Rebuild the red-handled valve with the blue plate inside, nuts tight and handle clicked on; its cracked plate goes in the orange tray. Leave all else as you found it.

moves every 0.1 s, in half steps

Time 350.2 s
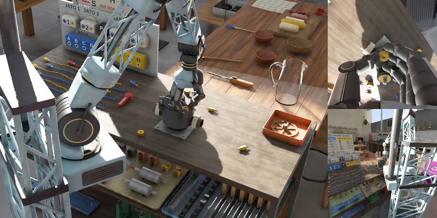C534 R532759644500600500401500486021t500481674i530511674m500525678r470511674e499604572

R496500496500606500500t500518493m500480494r500498500
R494502497500608500500i500498500m500479494r500498500
R494502497500608500500t500519492i500498499
R493502499500606500500m500479493
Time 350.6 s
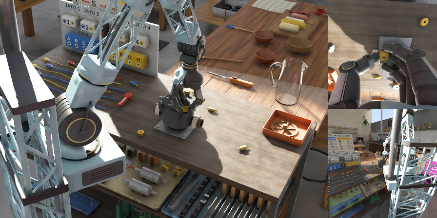C534 R532759643500600500418500557021t500481674i530509674m500525679r470509674e493602578

R494502500499604499500
R493502501499602499500
R493502501500602500500
R493502501500602500500
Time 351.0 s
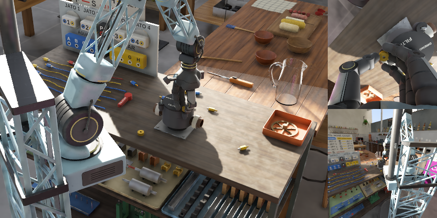C534 R531759643500600500475500597021t500481674i530508673m500525679r470508674e487601583

R494504503500604500500
R494504506500604500500
R494502506500602500500t500517493m500478493
R496502504500602500500
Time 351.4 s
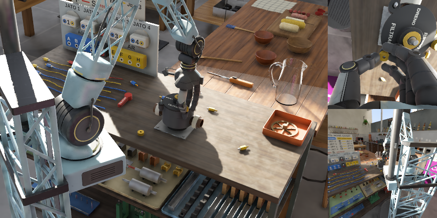C534 R531759643500600500545500589020t500482674i530508673m500525679r470508674e482600587

R497502506499602499500
R497502506499604499500
R499504507500604500500
R499504507501604499500
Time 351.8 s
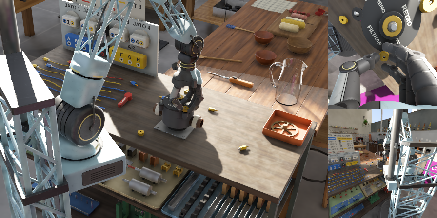C534 R530759643500600500593500538020t500482674i530508673m500526679r470508674e477600592

R500502506500602500500
R500502506500602500500
R503502506500602500500t500515494i500500501
R501502504499604499500
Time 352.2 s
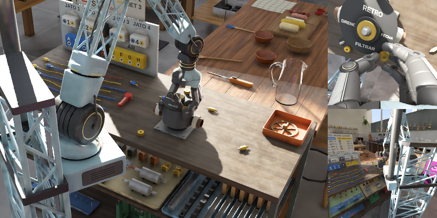C534 R530759644500600500595500468020t500482674i530508674m500526679r470508674e473601597

R503504503499604499500
R503502503500604500500t500513495
R504502501501600499500t500512496i500501501m500478493r500501501
R503502500500594500500t500511496
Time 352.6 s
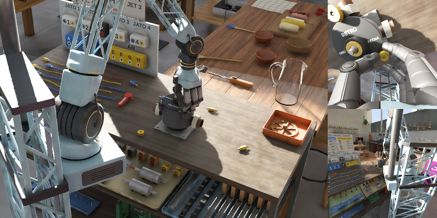C534 R531759645500600500551500414020t500482674i530508675m500526680r470509674e468602602

R503504500500576500500i500502500m500479493
R501504501500542500500t500510496i500502500m500481494r500501500
Rt500509497m500482494r500502500
Rt500508497
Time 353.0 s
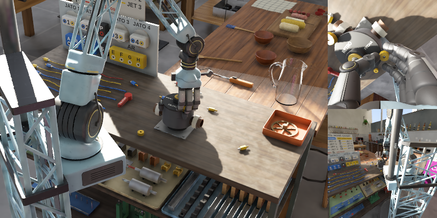C534 R531759645500600500521500402021t500482675i530510675m500527680r470510675e466603605

Rt500509497m500479493
Rt500508497m500483495
Rt500503499m500493498r500499500
R499504499500500500500t500499500m500501500
R499504499500498500500i500501500r500501500
Rt500499500
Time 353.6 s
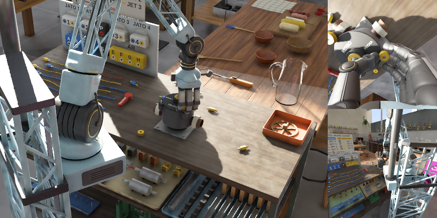C534 R531759645500600500522500402025t500480675i530511675m500528680r470511675e466603605

Rt500499500i500502500m500501500r500502500
Rt500497500i500503500m500502500r500503500
Rt500493500i500510501m500505499r500510501
Rt500487500i500515502m500506498r500515502
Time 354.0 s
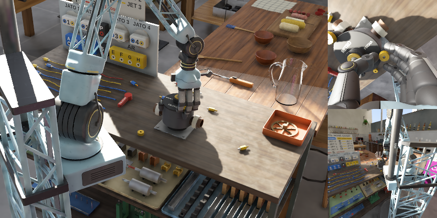C534 R531759645500600500522500402030t500478675i530514675m500530680r470515675e466603605

Rt500490501i500514503m500503499r500514503
Ri500510502m500500499
R494492500500496500500m500497500r500505501
R484480501500490500500t500497501i500503500
